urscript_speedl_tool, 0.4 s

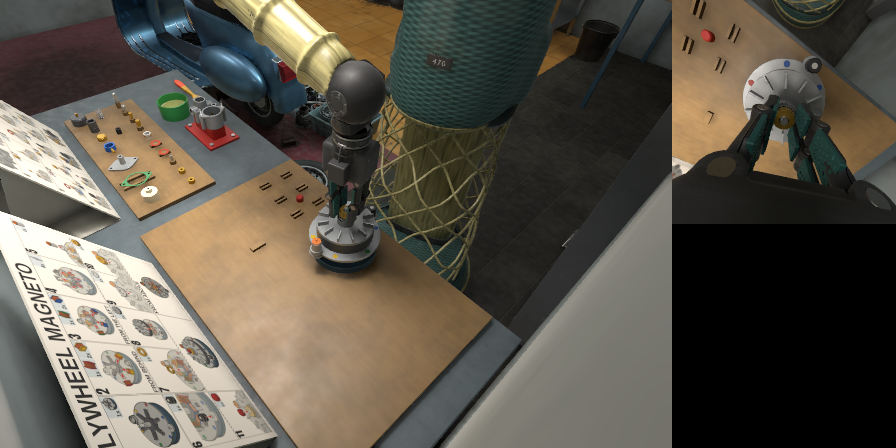R 37 525 523, 0 100 0, 86 0 -51, 23. Base. Camera 655, 2 74 67, 100 -3 0

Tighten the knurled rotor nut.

speedl(in_tool([-0.002, 0.001, 0.000, 0.00, 0.00, 1.97]), a=5)
rq_move(254)
set_base([0.000, 0.000, 0.000])
